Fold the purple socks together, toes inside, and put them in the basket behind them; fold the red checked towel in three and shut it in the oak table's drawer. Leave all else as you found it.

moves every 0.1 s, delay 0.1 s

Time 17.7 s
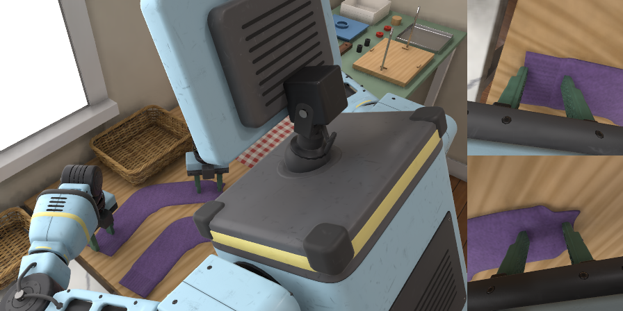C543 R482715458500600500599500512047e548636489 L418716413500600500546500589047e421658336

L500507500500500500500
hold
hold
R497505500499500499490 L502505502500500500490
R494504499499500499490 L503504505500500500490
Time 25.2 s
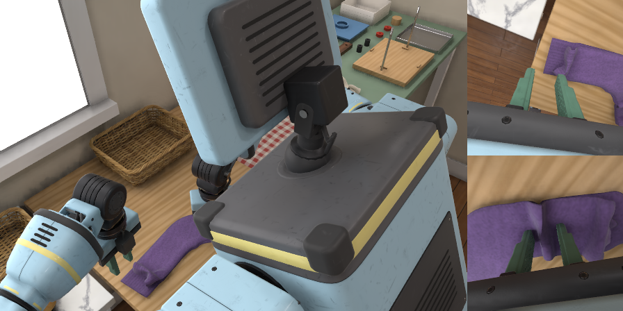C543 R487715424500600500599500517029e532636481 L441690378500600500553500585030e416645306

R500504500500500499490
R500504500500500499490
R500502500499500500490
R501500500499500500494
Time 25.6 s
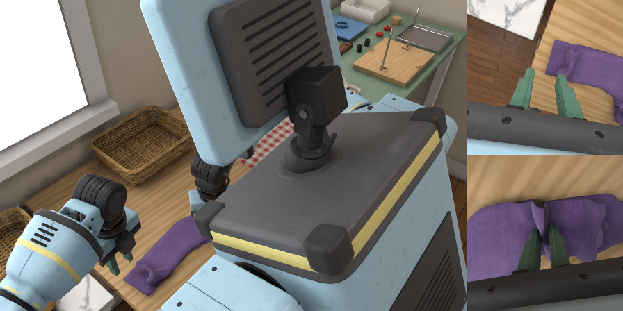C543 R487715424500600500599500517010e532636481 L441690378500600500553500585030e416645306

R501495500500500499495
R500490500
R500492500
hold
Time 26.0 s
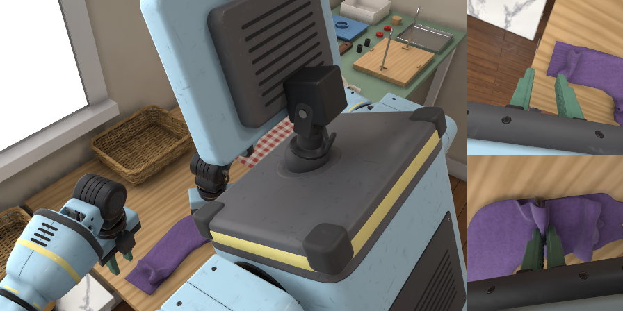C543 R487713424500600500599500517006e532634481 L441690378500600500553500585030e416645306

hold
hold
R495479509 L497501499500507500500
R491458518500499500500 L495502499500515500500
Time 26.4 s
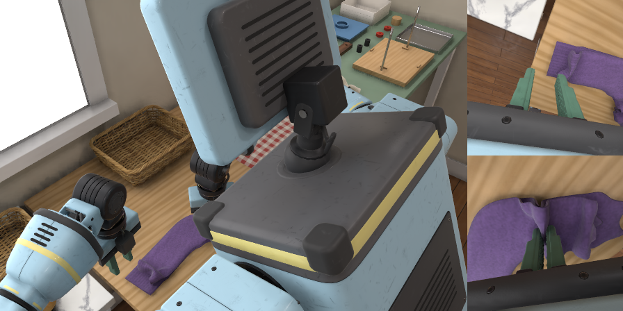C543 R486709425500600500599500517006e533632482 L441690378500600500557500582030e416645306

R489451521503496501500 L494502499500517500500
R489452521506493501500e507466500 L494502498500517500500
R489451522508491502500 L493501498500518500500
R488451522509489502500 L493502498500518500500
